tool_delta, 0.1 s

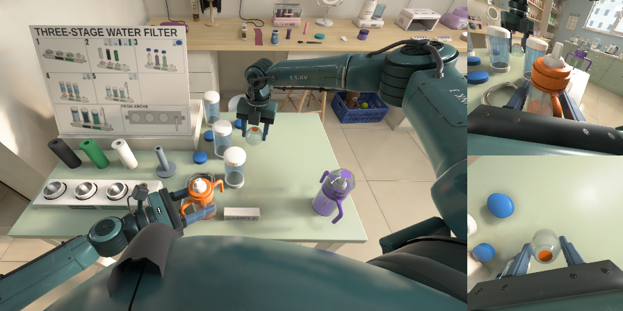R 68 472 490, 0 100 -1, 96 -1 -27, 56. L -74 462 250, 85 17 50, 51 -2 -86, 57. Base. Head -19 50. Camera 522, 0 76 65, 100 0 0

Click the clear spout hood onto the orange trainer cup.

R489497450500500497490 L500500500500500500491
